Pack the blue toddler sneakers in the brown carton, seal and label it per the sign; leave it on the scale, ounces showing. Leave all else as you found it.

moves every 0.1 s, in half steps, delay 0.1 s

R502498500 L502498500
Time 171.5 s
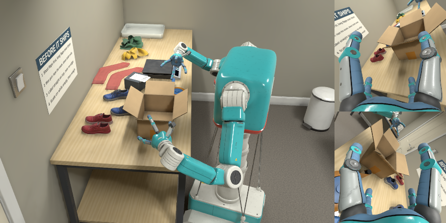C534 R509697660479517404403482518126t500427623i572500623m500572623r428500623e584722716 L486699511466513593589472536126t500573623i573500623m500427623r427500623e563730478

R502492500 L502494500
R502482500e500486498 L502482500e500486500
R500468500e500470496 L500466498e500470502
R500456498e500458496 L502456498e500460500
R502448498e498454500 L502448500e498456498
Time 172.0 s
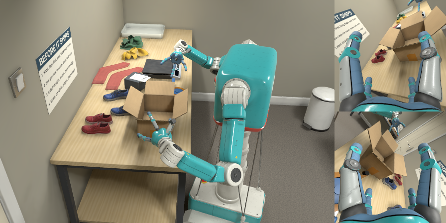C534 R509692660479517404403482518126t500427623i572500623m500572623r428500623e584719715 L486694511466513593589472536126t500573623i573500623m500427623r427500623e563727478

R502448500e498456500 L500448500e498456498
R502454500e500458498 L500456500e500460500
R500458500e500460498 L502458500e500460500
R500460500e500460498 L502458500e502462500
R502460500e502462498 L500460500e502462500
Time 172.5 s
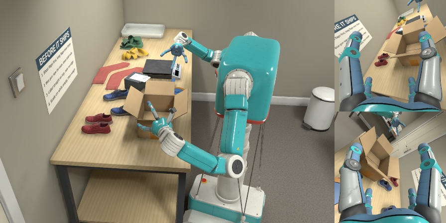C534 R509679660479517404403482518126t500427623i572500623m500572623r428500623e583707715 L487681511466513593589472536126t500573623i573500623m500427623r427500623e563715478

R502460500e502462498 L500460500e502462500
R500460500e500462496 L502460498e502462500
R500460498e500462496 L502460498e502462500
R500464500e502464496 L500464500e502462502
R502474500e505468494 L500474500e506468505
